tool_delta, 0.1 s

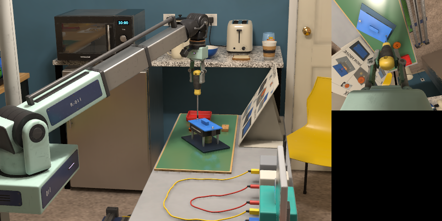R 116 511 2175, -1 100 1, -82 -1 57, 32. Base. Camera 779, -1 28 96, 100 2 0

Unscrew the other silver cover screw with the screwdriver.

R499500503500501425468 B500500500
